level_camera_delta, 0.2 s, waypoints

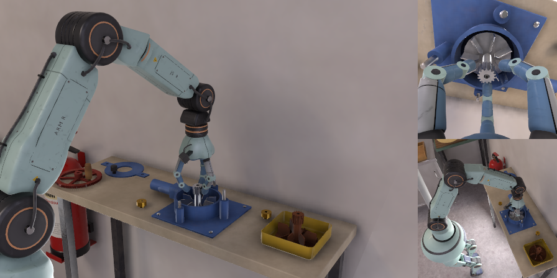R -30 530 1153, 1 100 -1, -65 1 76, 42, tips 0 -29 146, 25 14 146, -25 14 147. Base. Camera 606, 0 32 95, 100 0 0

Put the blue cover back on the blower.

R498482502500499500490t500502499i497498499m504498498 B500500500
